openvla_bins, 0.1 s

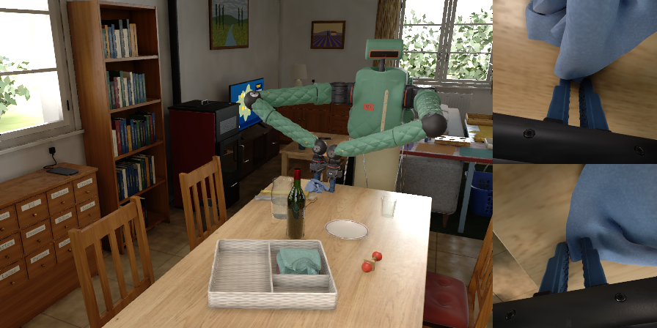R 401 108 2334, -2 96 27, -58 21 -79, 16. L 467 140 2234, -1 96 27, 43 -24 87, 12. Base. Camera 811, 0 -95 -30

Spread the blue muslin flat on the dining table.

128 128 127 128 128 128 26 128 128 128 128 128 128 21 128 128 128
